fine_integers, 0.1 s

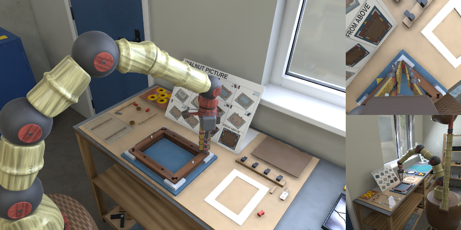R 649 -183 855, 0 0 -100, -73 -69 0, 12. Camera -37 -628 1597, 61 54 -58, 66 -75 -2
64876,-18345,85476,28855,-12406,-1,1193

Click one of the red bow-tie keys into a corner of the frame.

64879,-18347,85105,28855,-12406,-1,1189
